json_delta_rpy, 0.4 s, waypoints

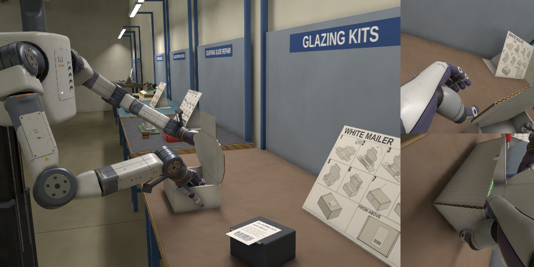R 543 -47 26, 61 3 -79, -14 99 -8, 4, tips 15 36 124, 21 54 125, 4 55 124, -12 55 122, -28 54 109. L 590 243 135, 20 -89 -41, -98 -21 -2, 43, tips 15 -18 124, 21 -76 125, 4 -76 125, -13 -77 122, -27 -78 109. Base. Camera 522 -1240 480, 2 98 -18, 100 -3 -3

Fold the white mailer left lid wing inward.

{"right": {"position": {"x": 0.1, "y": -0.9, "z": -10.9}, "rotation": {"roll": -0.4, "pitch": 0.8, "yaw": -0.2}, "grip": 0.00, "thumb": {"thumb_x": 3.8, "thumb_y": 26.0, "thumb_z": -11.6}, "index": {"index_x": -1.4, "index_y": -13.4, "index_z": -5.4}, "middle": {"middle_x": 0.3, "middle_y": -5.5, "middle_z": -2.6}, "ring": {"ring_x": 0.4, "ring_y": -3.0, "ring_z": -1.0}, "little": {"little_x": 1.4, "little_y": -1.0, "little_z": -0.7}}, "left": {"position": {"x": -37.1, "y": -23.9, "z": 3.2}, "rotation": {"roll": -0.2, "pitch": 0.4, "yaw": -0.3}, "thumb": {"thumb_x": 0.1, "thumb_y": -0.4, "thumb_z": 0.1}, "index": {"index_x": 0.0, "index_y": 0.1, "index_z": 0.0}, "middle": {"middle_x": 0.0, "middle_y": -0.7, "middle_z": 0.1}, "ring": {"ring_x": 0.0, "ring_y": -0.6, "ring_z": -0.1}, "little": {"little_x": -0.1, "little_y": 0.2, "little_z": 0.0}}, "base": {"forward": 0.1, "left": 0.1, "turn_left": 0.0}}
